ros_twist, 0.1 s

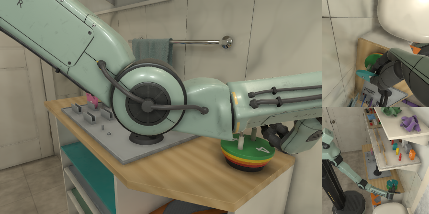R 726 -89 150, 18 98 -6, 4 -7 -100, 5, tips 19 42 148, 32 65 149, 8 67 149, -13 51 67. Base. Camera 225 -427 345, 45 84 -29, 88 -47 1

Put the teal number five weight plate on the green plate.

twist: {linear: {x: -0.001, y: 0.002, z: -0.089}, angular: {x: 0.00, y: 0.00, z: 0.00}}
gripper: {position: 0.000}
thumb: {thumb_x: 0.000, thumb_y: 0.000, thumb_z: 0.000}
index: {index_x: 0.000, index_y: 0.000, index_z: 0.000}
middle: {middle_x: 0.000, middle_y: 0.000, middle_z: 0.000}
ring: {ring_x: 0.000, ring_y: 0.000, ring_z: 0.000}
cmd_vel: {linear: {x: 0.000, y: 0.000}, angular: {z: 0.00}}
